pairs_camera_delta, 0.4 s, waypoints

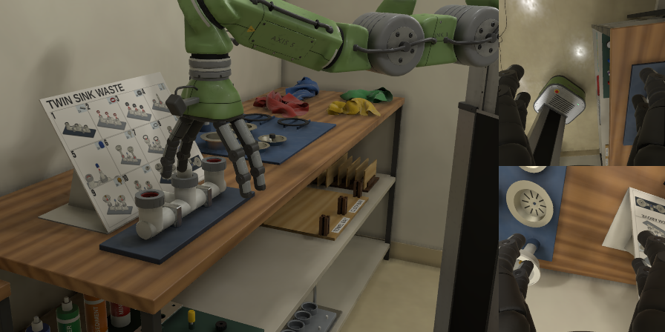R -121 -234 1584, -13 94 32, -16 30 -94, 126, tips 19 -72 147, 18 72 146, -18 72 147, -18 -72 147. L -57 15 869, -1 95 31, -83 -18 53, 126, tips 18 74 147, 18 -74 147, -18 -74 147, -18 74 147. Base. Camera 492, 0 -95 -31

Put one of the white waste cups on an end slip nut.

R: position x=-9 y=+6 z=+55 rotation rx=-0.4 ry=+8.3 rz=-0.9 thumb thumb_x=+0 thumb_y=+0 thumb_z=+0 index index_x=+0 index_y=+0 index_z=+0 middle middle_x=+0 middle_y=+0 middle_z=-1 ring ring_x=+0 ring_y=+0 ring_z=+0 | L: position x=+0 y=+0 z=+1 rotation rx=+0.0 ry=+0.0 rz=-0.1 | base forward=+0 left=+0 turn_left=+0.0
